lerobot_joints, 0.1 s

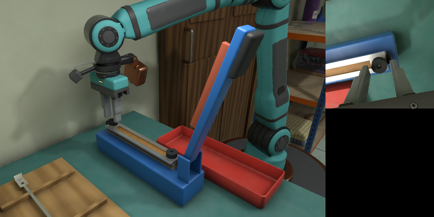R joints 11 8 97 0 75 159, 721 -127 116, 0 0 -100, 17 -99 0, 34. Camera 990 464 442, -54 -72 -43, -80 61 0
{"j1.pos": 10.9, "j2.pos": 8.0, "j3.pos": 97.1, "j4.pos": 0.2, "j5.pos": 74.7, "j6.pos": 159.4, "grip.pos": 31}

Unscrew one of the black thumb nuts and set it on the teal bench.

{"j1.pos": 10.9, "j2.pos": 8.2, "j3.pos": 97.8, "j4.pos": 0.1, "j5.pos": 73.9, "j6.pos": 159.4, "grip.pos": 31}
